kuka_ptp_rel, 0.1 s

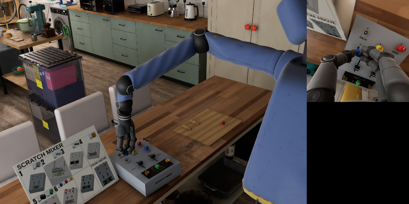R joints 97 4 -111 83 -67 9 -114, 794 162 136, 1 7 -100, 23 -97 -6, 8, tips 0 -16 176, 15 13 177, -15 16 178. Torso joints 877. Base. Camera -265 1044 1087, 62 -64 -45, -73 -68 -5

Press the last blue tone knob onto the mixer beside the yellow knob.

PTP_REL {A1 -0.10, A2 -0.56, A3 -0.29, A4 -0.60, A5 -0.36, A6 0.20, A7 -0.25}
GRIP(0.0)
